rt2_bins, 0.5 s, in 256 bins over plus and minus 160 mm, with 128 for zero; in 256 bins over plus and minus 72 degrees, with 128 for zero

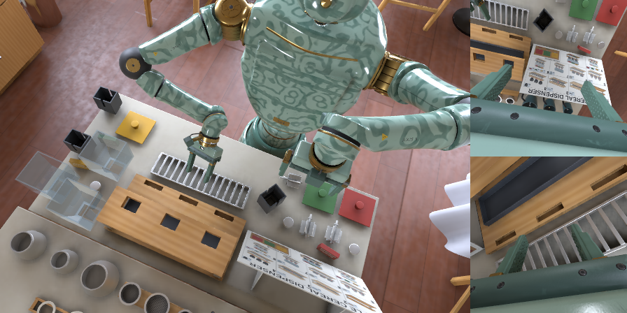R 417 -198 92, 68 1 -74, -22 -95 -22, 68. L 462 112 468, 0 0 -100, 0 100 0, 110. Base. Camera 792 16 1153, -42 -10 -90, -38 92 7

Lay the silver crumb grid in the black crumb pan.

0 103 127 124 107 127 150 97 128 128 128 128 128 128 0 128 128 128
